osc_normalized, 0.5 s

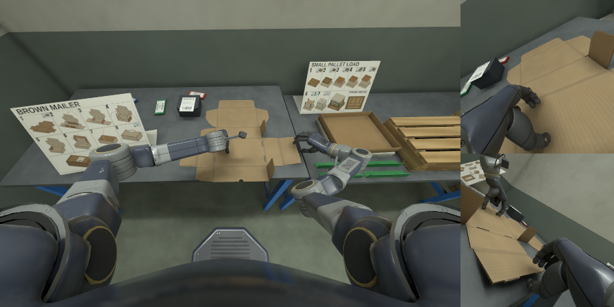R 541 -338 30, 40 42 -82, 57 59 58, 31, tips 16 24 124, 21 70 125, 4 70 125, -12 70 122, -28 72 109. L 553 17 18, 6 -19 -98, -99 -16 -3, 59, tips 15 -10 124, 24 -85 125, 6 -84 125, -9 -40 66, -21 -39 59. Base. Head 0 57. Camera 98 -1 649, 54 0 -84, 0 -100 0

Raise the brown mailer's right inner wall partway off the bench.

[-0.006, 0.106, -0.004, 0.046, -0.051, 0.000, 0.32, -0.002, -0.007, 0.004, 0.000, 0.006, 0.000, 0.000, 0.006, 0.000, 0.000, 0.006, 0.000, 0.000, 0.012, 0.000, 0.000, 0.000, 0.000, 0.000, 0.000, 0.000, 0.08, 0.000, 0.015, 0.000, 0.000, 0.000, 0.000, 0.000, -0.010, 0.001, 0.000, 0.000, 0.000, 0.000, 0.000, 0.000, 0.000, 0.000, 0.000, 0.000, 0.000]
